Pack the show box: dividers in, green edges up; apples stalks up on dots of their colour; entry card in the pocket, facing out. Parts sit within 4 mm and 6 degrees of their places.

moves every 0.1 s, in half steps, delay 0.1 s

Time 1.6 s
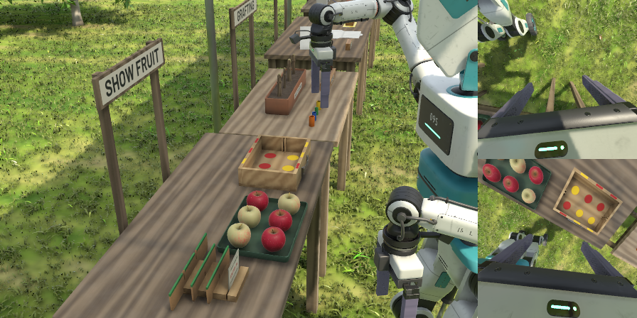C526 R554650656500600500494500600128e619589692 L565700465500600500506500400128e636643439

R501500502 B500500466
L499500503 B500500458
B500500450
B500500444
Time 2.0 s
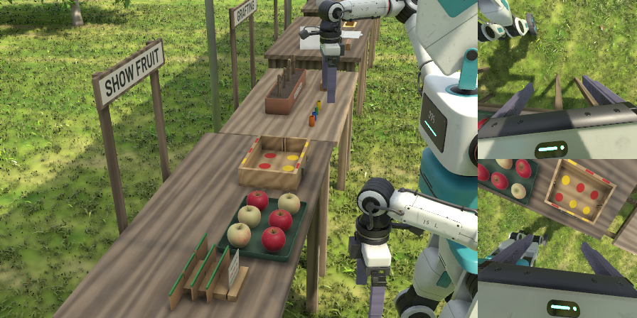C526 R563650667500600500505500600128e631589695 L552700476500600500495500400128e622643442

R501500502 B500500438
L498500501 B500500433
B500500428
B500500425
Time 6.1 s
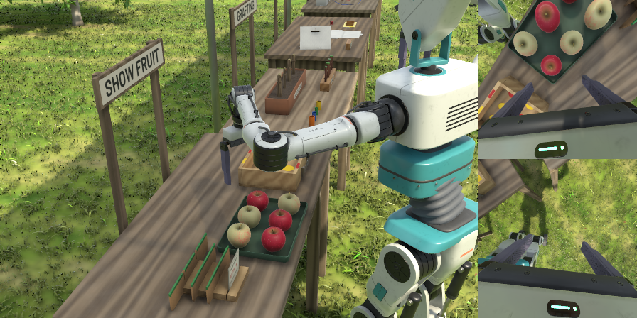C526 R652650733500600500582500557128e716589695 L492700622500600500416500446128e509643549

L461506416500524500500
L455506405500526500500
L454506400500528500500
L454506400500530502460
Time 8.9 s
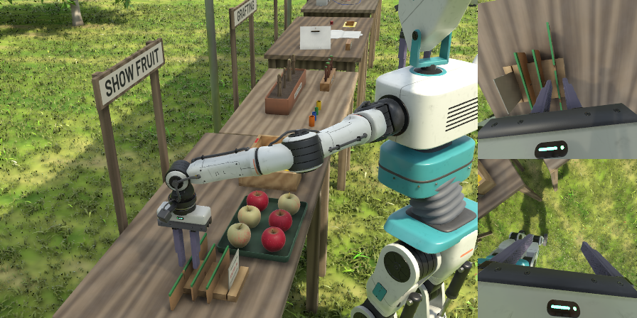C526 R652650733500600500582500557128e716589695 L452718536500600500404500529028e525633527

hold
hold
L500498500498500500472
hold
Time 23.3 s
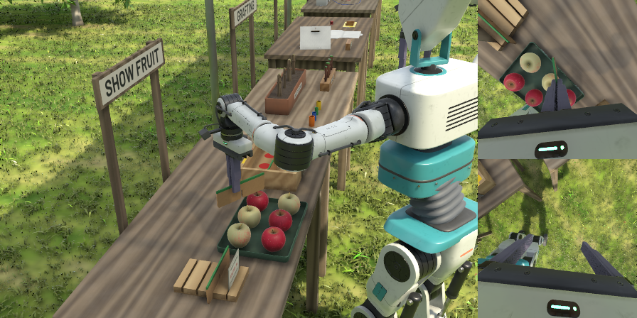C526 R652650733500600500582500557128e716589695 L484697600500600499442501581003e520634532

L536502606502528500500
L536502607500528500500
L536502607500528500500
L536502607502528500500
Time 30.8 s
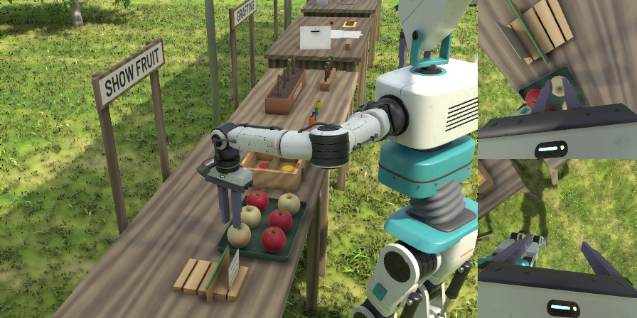C526 R652650733500600500582500557128e716589695 L480705562501600501419500559028e539626517

L470500396498474500500
L471502398500474500500
L475502408500476502500
L478500421498480501500
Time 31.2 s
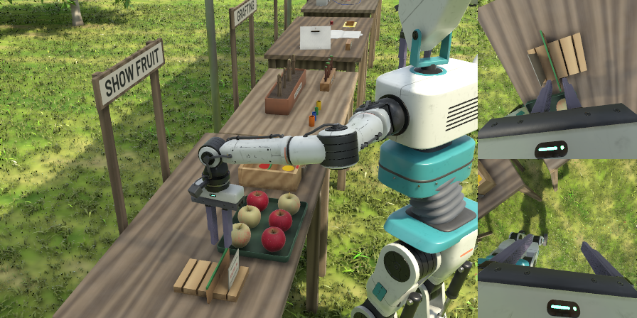C526 R652650733500600500582500557128e716589695 L473705539501600501409500541028e543626515

L485500443498486500500
L490500465498490500500
L496500485
L499500496
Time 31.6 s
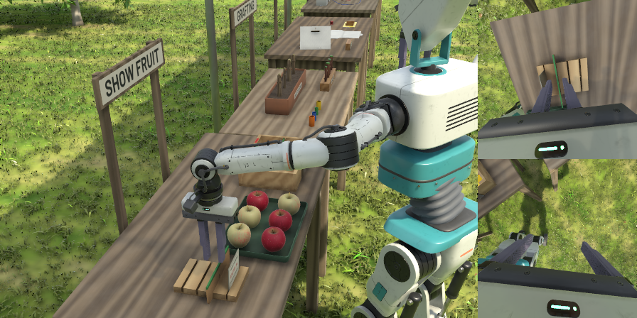C526 R652650733500600500582500557128e716589695 L470705525501600500405501530028e543626515

hold
hold
L500512500
L500526500500498500500
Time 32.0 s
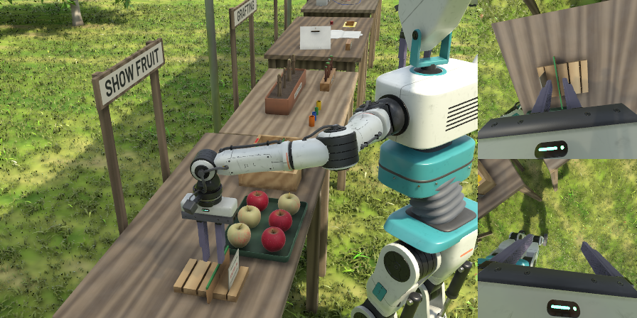C526 R652650733500600500582500557128e716589695 L470705525500600500404500529028e543626515

L500544500
L500556500
L500550502
L500536500
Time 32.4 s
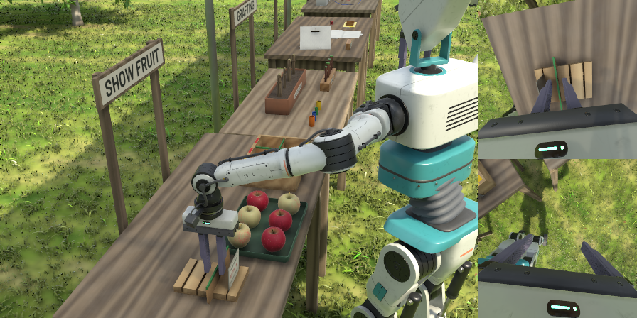C526 R652650733500600500582500557128e716589695 L470716525501600500404501529028e541628516

L500518500
L500506500
hold
L500500500500500502472
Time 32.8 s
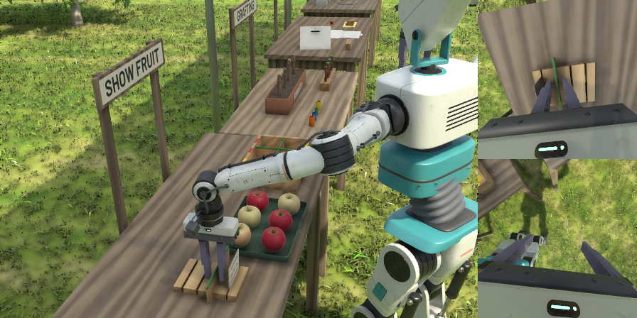C526 R652650733500600500582500557128e716589695 L470719525501600500404501529028e541629516

hold
hold
hold
hold
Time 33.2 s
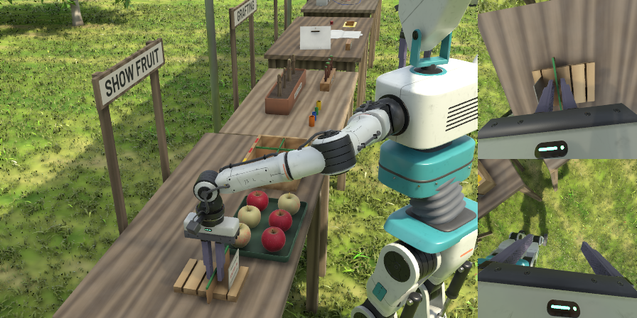C526 R652650733500600500582500557128e716589695 L470719525500600500404500529007e541629516

hold
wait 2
L500486500
L500470500
L500448500
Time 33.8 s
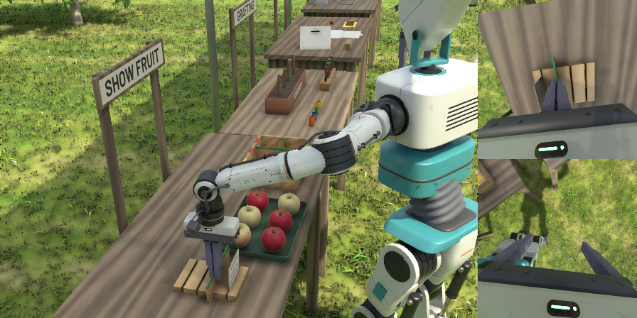C526 R652650733500600500582500557128e716589695 L470718525500600500404500529003e541629516

L501428504500502498500
L505418520500506498500
L511422540500512500500e515488496
L518446568500520500500
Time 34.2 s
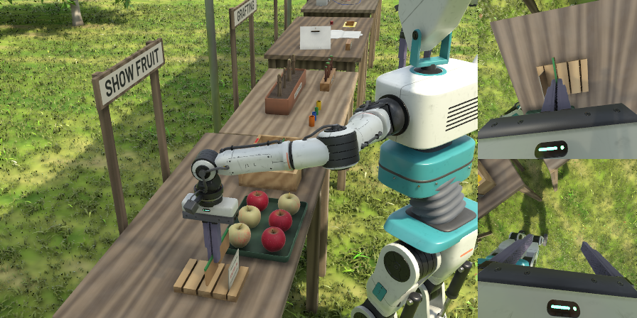C526 R652650733500600500582500557128e716589695 L470704527500600500405500531003e543625515

L525474592502526499500
L526494603500530498500
L528502604500530498500
L528504604502530499500
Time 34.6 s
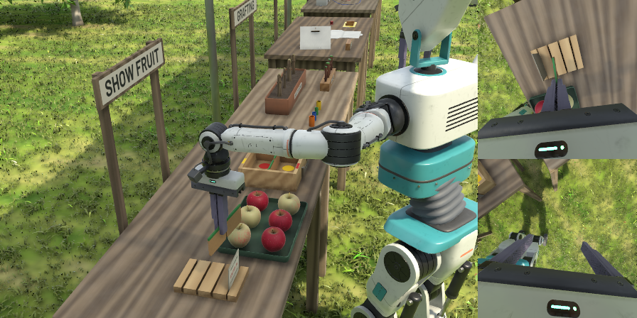C526 R652650733500600500582500557128e716589695 L475696545500600499412500548003e544624515

L528502604502530500500
L528502606502532500500
L528502606502530499500
L528504604500530498500
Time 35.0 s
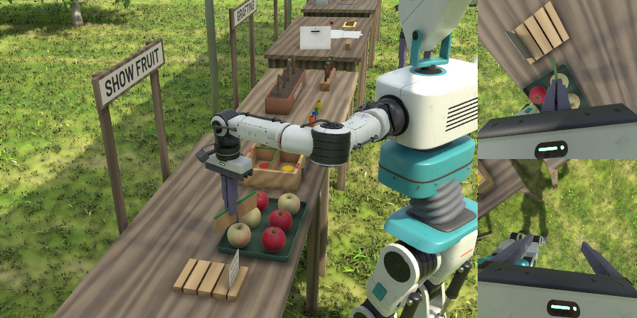C526 R652650733500600500582500557128e716589695 L481696568500600499426500567003e538625519

L528504604500530500500
L528502604502530500500
L528502606502530499500
L526502603500530498500
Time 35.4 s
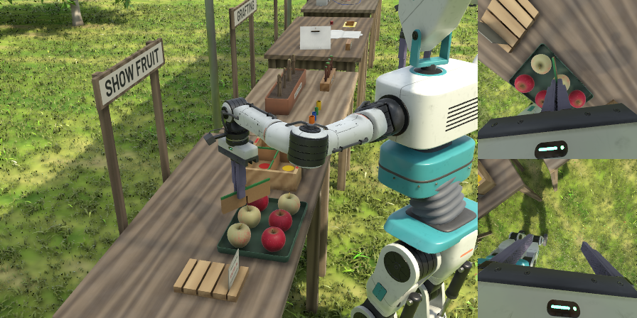C526 R652650733500600500582500557128e716589695 L488697591500600500443500582003e526630527

L528504604500530500500
L528504604502532500500
L528502604502532500500
L526502603500530500500
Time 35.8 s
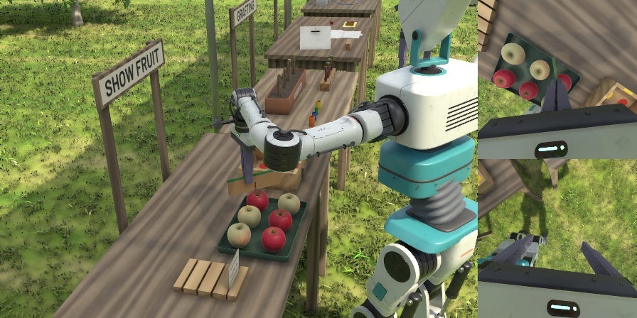C526 R652650733500600500582500557128e716589695 L494698614500600500464500593003e513639542

L526502603500530500500e459536599
L528502606502530500500
L528502606502530500500
L528504604500530500500
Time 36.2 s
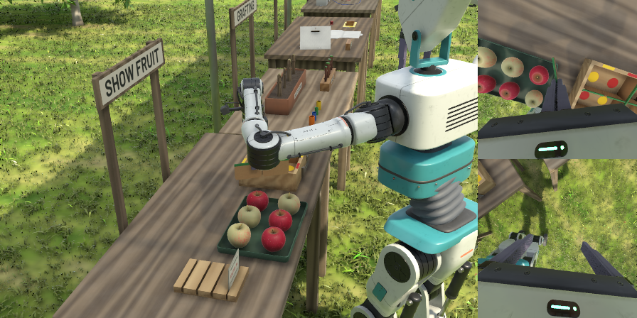C526 R652650733500600500582500557128e716589695 L500698637500600500487500599003e504648564

L528504604500530500500
L528502604502530500500e500502601
L529502602502530500500e506492594
L523502590502526500500e510490585
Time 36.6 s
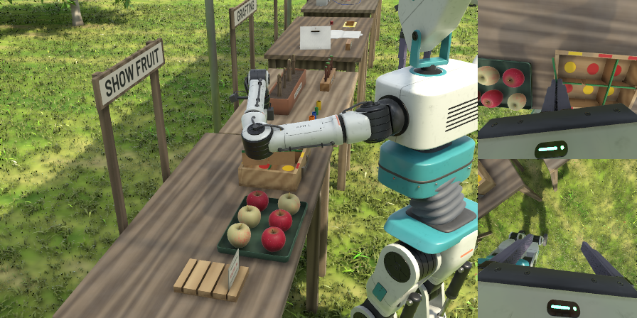C526 R652650733500600500582500557128e716589695 L506699660501600499510501599003e502651588

L520502577502522500500
L515500555502516500500
L510500535502510500500
hold
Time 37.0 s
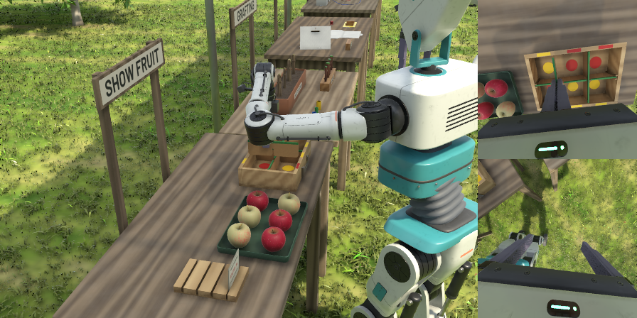C526 R652650733500600500582500557128e716589695 L511699677500600499527501596003e505650605

L501500504502502500500
L500500500
hold
hold
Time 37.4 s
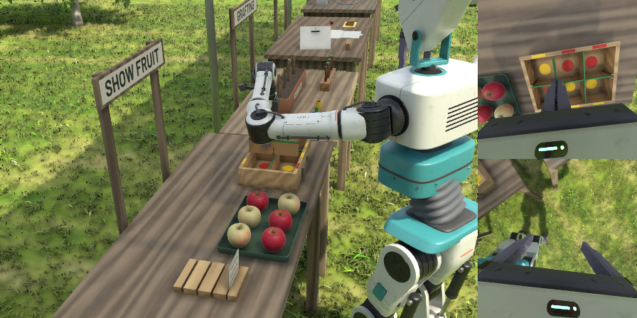C526 R652650733500600500582500557128e716589695 L511699679500600500529500596003e505650606

hold
L500510500
L500520500
L500532500
L500540500
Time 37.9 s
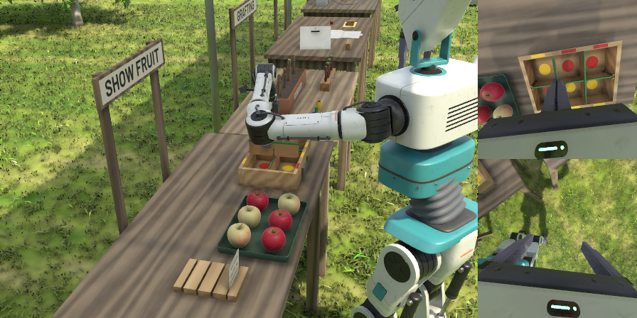C526 R652650733500600500582500557128e716589695 L511701679500600500529500596003e505651606

L500546500
L500548500
L500544500
L500538500
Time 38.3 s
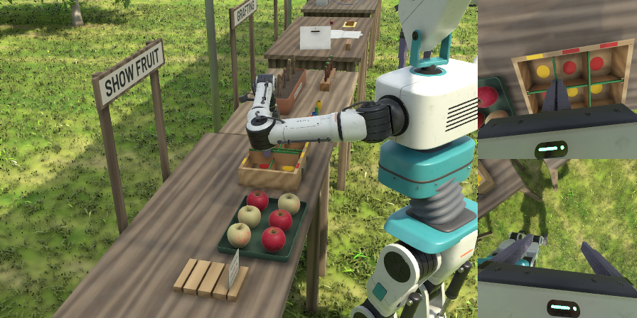C526 R652650733500600500582500557128e716589695 L511711679500600500529500596003e505655605

L500530500
L500522500
L500512500
hold
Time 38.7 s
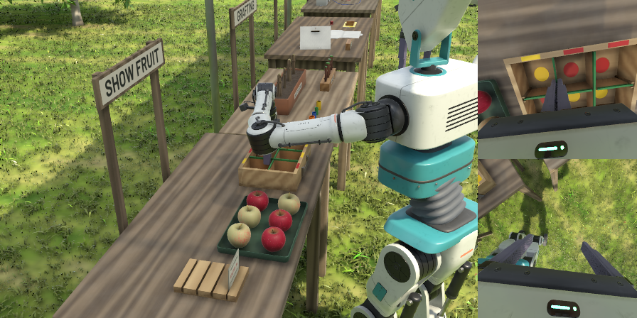C526 R652650733500600500582500557128e716589695 L511718679500600500529500596003e506658604

hold
L500504498498500500525
hold
hold
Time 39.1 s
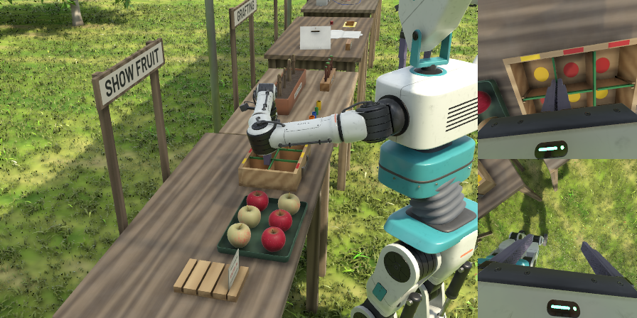C526 R652650733500600500582500557128e716589695 L511718679499600500529500596003e506658604

hold
hold
hold
hold
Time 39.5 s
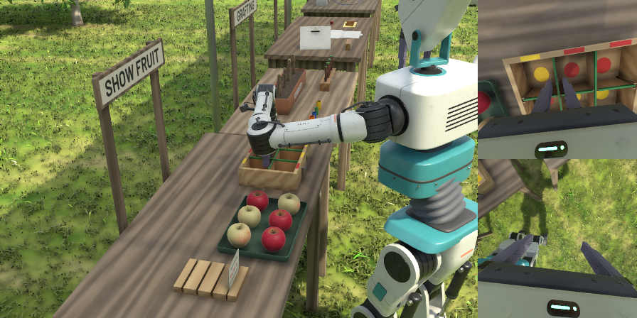C526 R652650733500600500582500557128e716589695 L511718679500600500529500596028e506658604

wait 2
L500488502
L500472500
L500452498
L498438491500496500540
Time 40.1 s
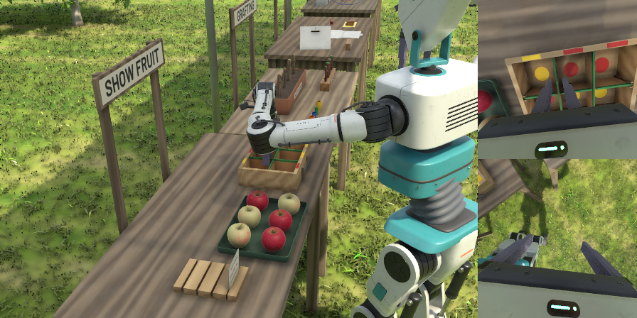C526 R652650733500600500582500557128e716589695 L511715679500600500529500596028e506657605

L492444463500486500540
L487464433500476500540
L484486414500468498540e483486418
L483500407500466498540e488490406
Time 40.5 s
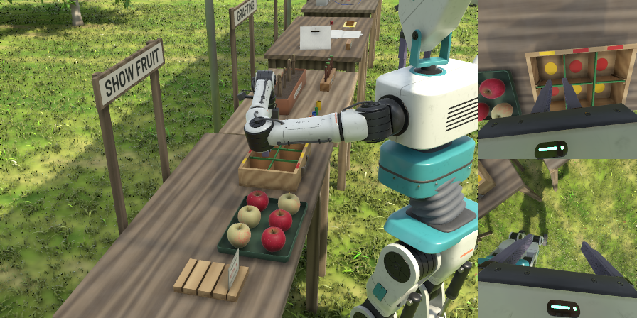C526 R652650733500600500582500557128e716589695 L510704671500600500519500598028e503653598

L483506407498466500540
L483508407498466500520
L481508407498466500500
L482508405498466500500
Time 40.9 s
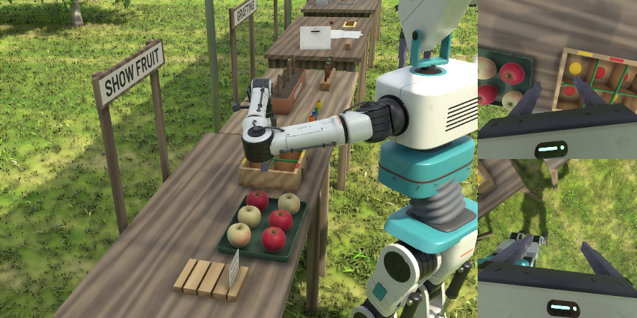C526 R652650733500600500582500557128e716589695 L506705651500600500493500600086e502651577

L484506406500466498500
L483506409500466500500
L485506418498470500500
L488504431498474500500
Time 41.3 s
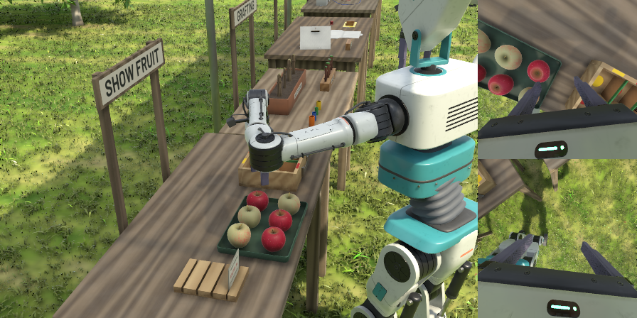C526 R652650733500600500582500557128e716589695 L502706630500600501467499594086e506646555

L491504451498482500500
L493502469500488500500
L497502485
hold
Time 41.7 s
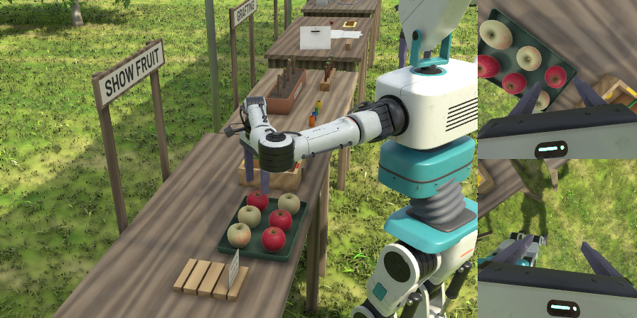C526 R652650733500600500582500557128e716589695 L500707618500600500453499588086e511641544

hold
hold
L498508500
L499516498
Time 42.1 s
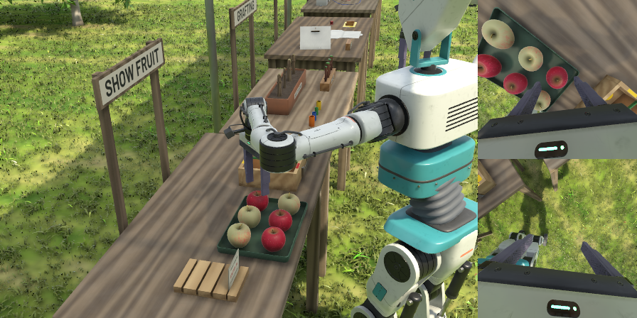C526 R652650733500600500582500557128e716589695 L500707618500600500453500588086e512641543

L499530498
L500540500
L500546500
L500548500
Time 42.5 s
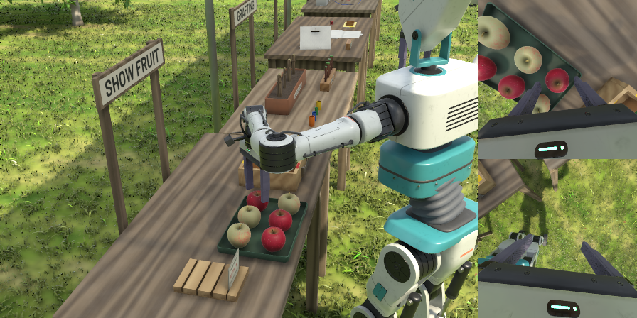C526 R652650733500600500582500557128e716589695 L500715618500600500453500588086e512641543

L500538500
L500524500
L500512500
hold
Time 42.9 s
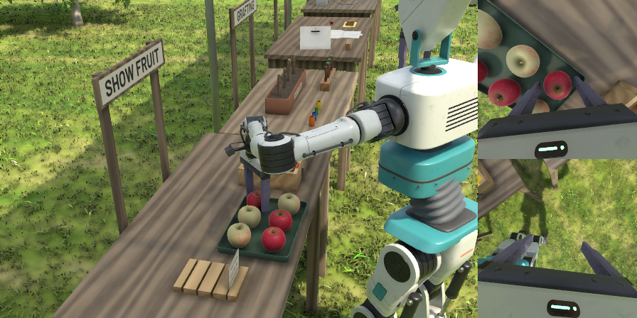C526 R652650733500600500582500557128e716589695 L500722617500600500453500588086e511642544

hold
L500500500500500500476
hold
hold
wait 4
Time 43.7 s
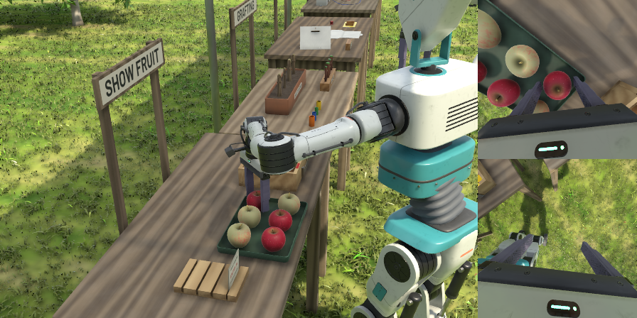C526 R652650733500600500582500557128e716589695 L500722617500600500453500588072e511642544

hold
hold
L500498500500500500495
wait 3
L500486500
L500472500
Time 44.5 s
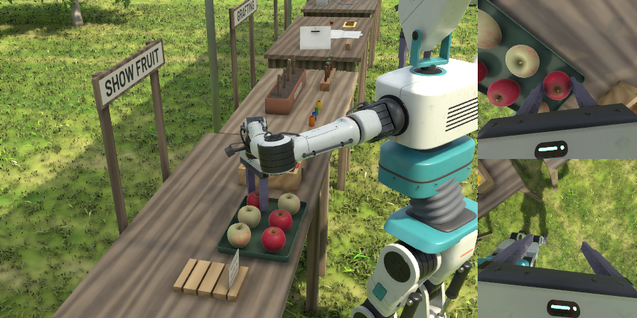C526 R652650733500600500582500557128e716589695 L500722617500600500453500588066e511642544

L500450500
L500432502
L502420517
L507422539
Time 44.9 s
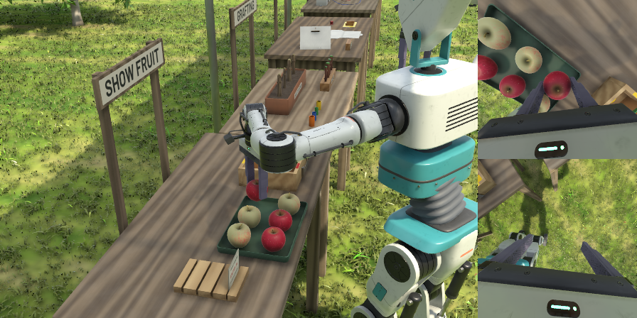C526 R652650733500600500582500557128e716589695 L500710618500600500453499588066e512641543

L511448566
L515478590e461528593
L516496603e466530605
L516500605500500500500e476526609
